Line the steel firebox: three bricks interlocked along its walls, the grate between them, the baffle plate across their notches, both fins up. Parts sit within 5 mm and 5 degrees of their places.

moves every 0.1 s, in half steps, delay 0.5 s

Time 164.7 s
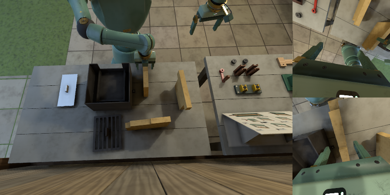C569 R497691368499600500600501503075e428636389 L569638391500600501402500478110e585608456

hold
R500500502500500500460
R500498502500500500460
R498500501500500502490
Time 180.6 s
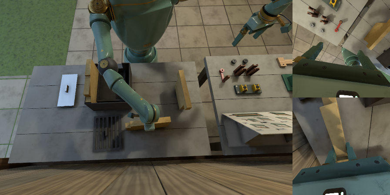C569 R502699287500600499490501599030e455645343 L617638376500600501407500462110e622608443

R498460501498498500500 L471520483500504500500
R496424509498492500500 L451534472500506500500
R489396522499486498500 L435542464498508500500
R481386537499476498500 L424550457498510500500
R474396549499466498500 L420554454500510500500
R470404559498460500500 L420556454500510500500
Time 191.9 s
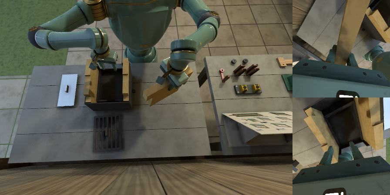C569 R444665356500600498402500519052e374627378 L516645318492600495451501587030e558616373

B499500434
B500501443
B500501454
B500500465
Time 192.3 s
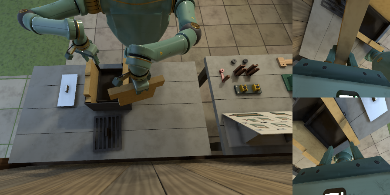C569 R420665369500600498409501541052e357627407 L481645315491600497472501596030e535616360

B500500477
B500500490
hold
hold
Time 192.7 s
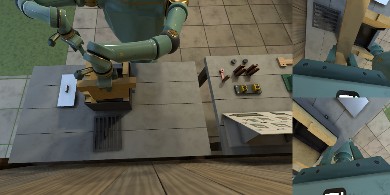C569 R404665383500600498418501557052e349627430 L454645319491600498490501600030e516616353

B500500500
hold
hold
hold
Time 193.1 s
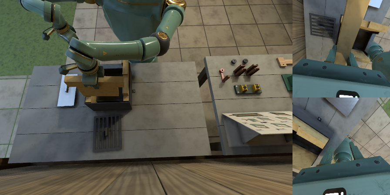C569 R399665388500600498421501561052e347627436 L446645321491600499496501600030e511616352

hold
L508504500
L513514497
L515522497
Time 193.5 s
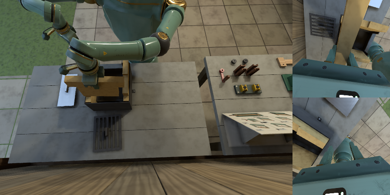C569 R399665388499600498421501561052e347627436 L445645321491600499496501600030e511616352

L510526500502500500500
L509526504
L510524502500500498500
L501528502499500494500
L491538502500500490500
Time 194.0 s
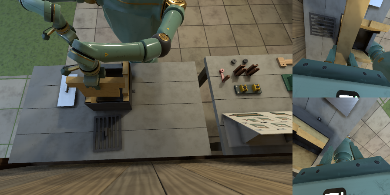C569 R399665388499600498421501561052e347627436 L447649320491600499496501600030e514618350

L487554503501502486500
L485562501501500486500
L491566494500500492500
L498566491
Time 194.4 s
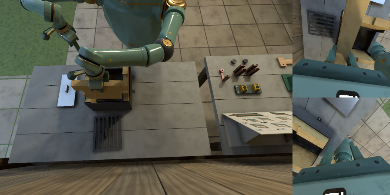C569 R399665388499600498421501561052e347627436 L449655321491600500496500600030e516622349

L504566493
L502560499
L501554502
L501550504
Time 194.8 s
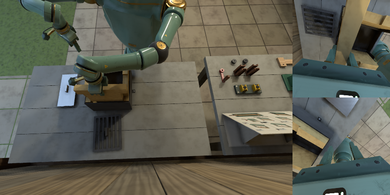C569 R399666388499600498421501561052e347627435 L446667320500600500496500600030e509629350

L501536504
L501522502
L501508502
L501504502498500500530
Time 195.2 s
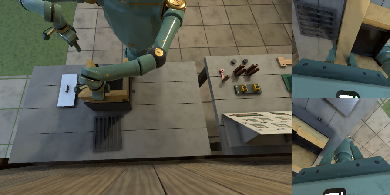C569 R399665388499600498421501561052e347627436 L446682319500600500496500600030e510638350

hold
L500502500500500500500
hold
hold
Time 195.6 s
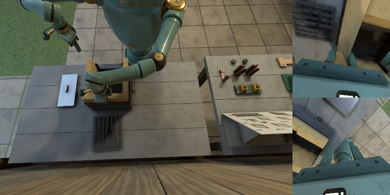C569 R399665388499600498421501561052e347627436 L446690319501600500496500600030e511641350

hold
L501482502
L501462502
L502432500
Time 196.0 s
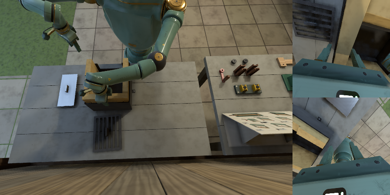C569 R399666388499600498421501561052e347627436 L446690319501600500496501600060e511642350

L507414498500504500500
L527414484500522500500
L549432468500540498495
L571466453500556498500
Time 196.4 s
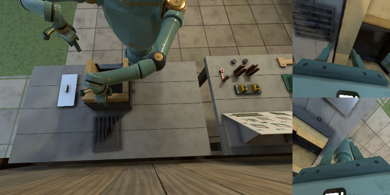C569 R399666388499600498421501561052e347627436 L446688319501600500497500600060e511640349

L583492446500568500500
L588516443500570500500
L583530446500568500500
L576548448499564498500
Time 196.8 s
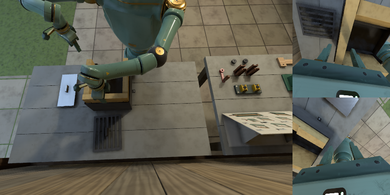C569 R399665388499600498421501561052e347627436 L449672317501600499507501600059e513631349

L569564453498558500500
L559576461500550500500
L551584467500542500500
L546590470498538500500
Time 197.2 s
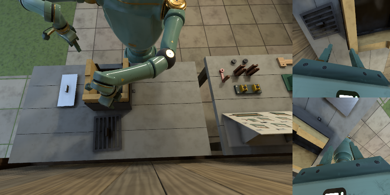C569 R399665388499600498421501561052e347627436 L466672306500600500551500586055e524636346

L544594471498536500500
L540590472498532500500
L535584475498530500500
L527566482498524500500
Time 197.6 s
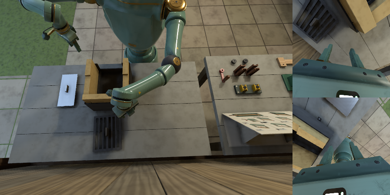C569 R399665388499600498421501561052e347627436 L481688296500600501583499556055e530648346

L519546488498518500500
L510522494
hold
hold
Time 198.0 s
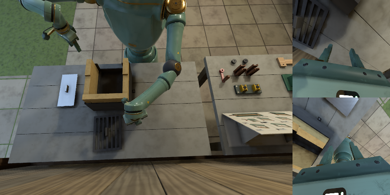C569 R399665388499600498421501561052e347627436 L489705291501600501593499537055e531657348

hold
hold
B502498497
B506496492
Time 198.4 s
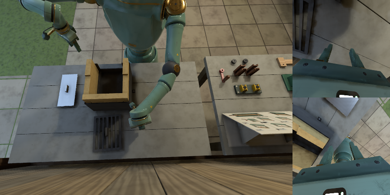C569 R399665388499600498421501561052e347627436 L492713288501600500596499526055e531659349

B510492486
B514489480
B517487476
B519485474
L500500500 B520484472
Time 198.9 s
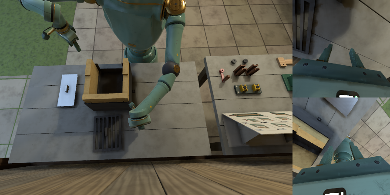C569 R398665388499600498422500562052e346627436 L490713288501600500597499526055e529660348

B520484472
B518485474
B516487477
B514489480
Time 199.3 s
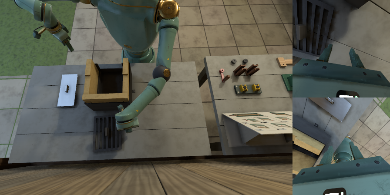C569 R386665389499600498426500567052e337627441 L471713283501600500598499519055e514660341

B510492485
B506495491
hold
L504498501500500502500
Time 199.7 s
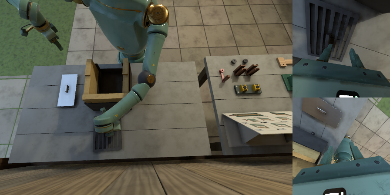C569 R370665392499600498432501573052e327627447 L446713279501600500599499511055e496659334

hold
hold
L500498502
hold
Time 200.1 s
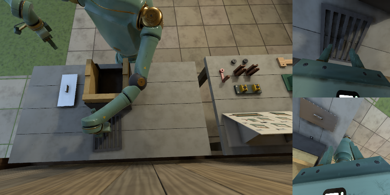C569 R366665393499600498433501575052e324627450 L440713279501600500600499509055e489659332

hold
hold
hold
hold
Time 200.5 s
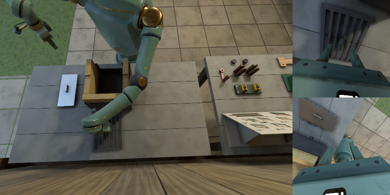C569 R366665393499600498433501575052e324627449 L440713279500600500600500509055e490660331

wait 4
Le505490495
Le511478490
L500496500e511468488
Le509466490
Le506466491
Le506466491
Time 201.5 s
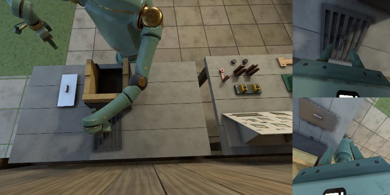C569 R367665393499600498433501575052e324627449 L440713279500600500600500509055e490659331

L500498500e504466493
Le499466494
L500498502e497466495
L500498502e496466499
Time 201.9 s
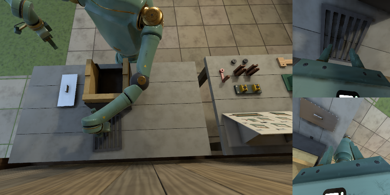C569 R367665393499600498433501575052e324627449 L440713279500600500600500509055e492652329

L500498502500502500500e492468498
Le494476501
hold
hold
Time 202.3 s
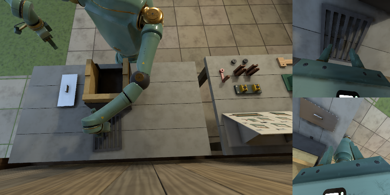C569 R367665393499600498433501575052e324627449 L440713279500600500600500509055e492645328

hold
hold
L502516500
L502536499
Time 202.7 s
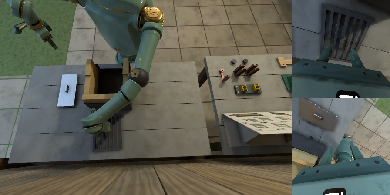C569 R366665393499600498433501575052e324627449 L440713279500600500600500509055e491640328

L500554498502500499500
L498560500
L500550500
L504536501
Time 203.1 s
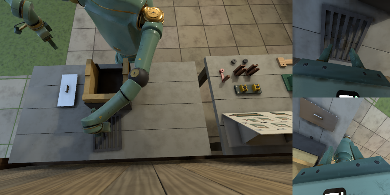C569 R367665393499600498433501575052e324627449 L440715279500600500600500509055e491641328

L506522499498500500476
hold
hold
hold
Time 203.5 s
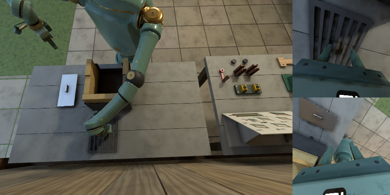C569 R366665393499600498433501575052e324627450 L439725278501600501600499509055e485649330

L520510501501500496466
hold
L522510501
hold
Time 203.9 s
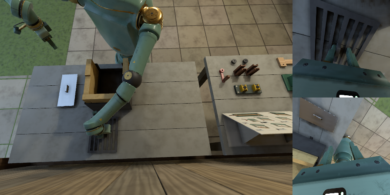C569 R366666393499600498433501575052e324627450 L437726278499600500600501508034e483650331

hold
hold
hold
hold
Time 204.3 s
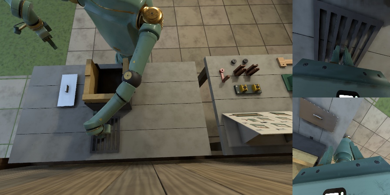C569 R366666393499600498433501575052e324627450 L438726278500600500600500507012e483650331

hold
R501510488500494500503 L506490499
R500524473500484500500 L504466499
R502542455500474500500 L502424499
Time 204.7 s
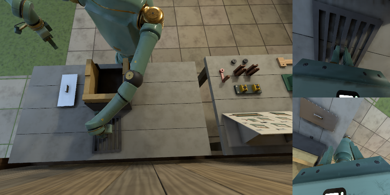C569 R367665393499600498433501574052e324627449 L440726279501600500600499508012e484650331

R503556445500464500500 L498384500e528428484
R501566434500458500500 L498358500e528418486
R500570430498458500500 L498362500498500501500e520424493
R501570428498458500500 L499366498e513432497
R501572428498456500500 L500370500e508434502
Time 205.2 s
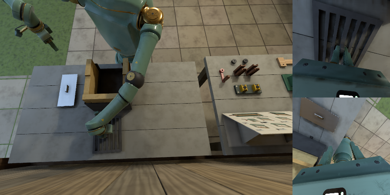C569 R366669389499600499428500569055e324629445 L441724278502600502600498508012e487647329

R501572428498456500500 L499368504e505434505
R501572428498456500500 L499370512e508432508
R502568431498458501500 L500390541e534434506
R501564434498460501500 L503414575498502501500e559440504
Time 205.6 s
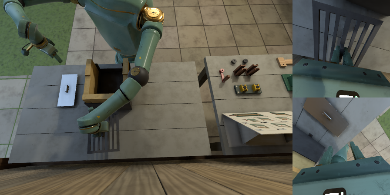C569 R366683375500600500411500546055e327634434 L440700278501600501600498509012e492633327

R502550449498468500500 L506444602e569448504
R502532467496478499500 L507462615e568456508
R499516485 L508480619500504500500e555464509
R499504496498496501500 L508484619e549470512
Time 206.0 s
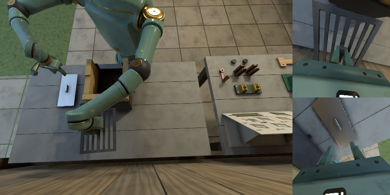C569 R366699357500600500401500512055e333640421 L440674282501600501600499509012e495620328

L508484621e536468513
R501498502 L508484619500502502500e528470513
L506486619500504500500e520470513
L508488619500504500500e509472513
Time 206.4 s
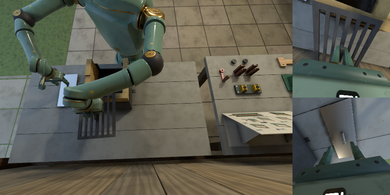C569 R366707349501600500400501495055e338643415 L441669303501600500600499508012e508612329

L509490617e503470513
L509494609e493472513
L505502581e488482507
L504510550500504500500e489492504
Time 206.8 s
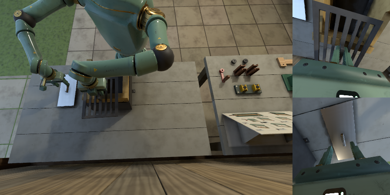C569 R366707349500600500400500495055e338643415 L443668328501600501600499507012e514607331

L502506525e491496502
Le498496501
hold
hold
